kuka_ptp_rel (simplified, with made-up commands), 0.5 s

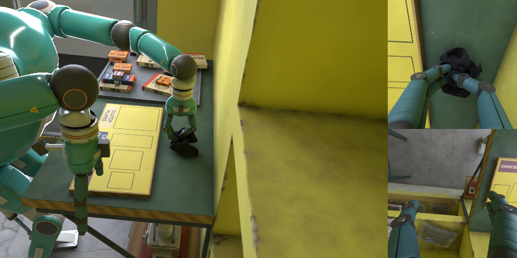R joints 130 127 -90 110 105 -102 -79, 340 -523 164, 0 -1 -100, 0 100 -1, 126, tips 0 -75 146, 12 74 147, -12 74 147. L joints 123 4 -73 38 -90 91 54, 550 -159 39, 1 0 -100, 99 -12 1, 0, tips 0 5 141, 12 -8 145, -12 -7 145. Torso joints 377. Base. Camera 452 -988 654, 14 81 -57, 99 -11 9

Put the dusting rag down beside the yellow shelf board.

L: PTP_REL {A1 -0.58, A2 -0.37, A3 -0.31, A4 -0.32, A5 -0.27, A6 -0.61, A7 -0.12}
L: SET_thumb({thumb_x 0.0, thumb_y 17.0, thumb_z 9.0})
L: SET_index({index_x 0.0, index_y -15.6, index_z 6.5})
L: SET_middle({middle_x 0.0, middle_y -15.5, middle_z 6.3})
